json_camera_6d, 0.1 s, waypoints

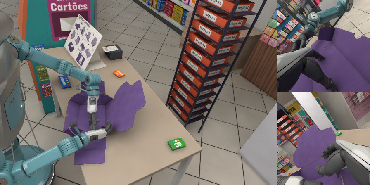R -184 151 1041, 8 -48 88, 98 20 2, 35, tips 15 22 124, 21 71 125, 5 73 126. L -267 148 1147, -11 77 63, -21 -64 74, 95, tips 15 8 124, 22 -98 126, 4 -105 124. Base. Camera 897, 13 -76 -64
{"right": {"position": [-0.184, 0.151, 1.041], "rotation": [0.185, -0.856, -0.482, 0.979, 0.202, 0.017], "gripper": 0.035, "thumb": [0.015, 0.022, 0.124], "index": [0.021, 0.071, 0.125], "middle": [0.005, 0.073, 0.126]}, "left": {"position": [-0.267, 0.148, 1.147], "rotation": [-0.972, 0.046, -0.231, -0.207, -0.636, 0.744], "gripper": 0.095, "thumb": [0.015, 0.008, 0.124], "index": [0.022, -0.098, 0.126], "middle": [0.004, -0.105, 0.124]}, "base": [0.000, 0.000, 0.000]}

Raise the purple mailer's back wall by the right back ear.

{"right": {"position": [-0.226, 0.156, 1.039], "rotation": [0.275, -0.825, -0.493, 0.959, 0.275, 0.075], "gripper": 0.031, "thumb": [0.015, 0.021, 0.125], "index": [0.021, 0.071, 0.125], "middle": [0.004, 0.064, 0.124]}, "left": {"position": [-0.270, 0.157, 1.159], "rotation": [-0.971, 0.039, -0.236, -0.204, -0.648, 0.734], "gripper": 0.081, "thumb": [0.015, -0.005, 0.127], "index": [0.021, -0.092, 0.127], "middle": [0.004, -0.100, 0.126]}, "base": [0.000, 0.001, 0.000]}
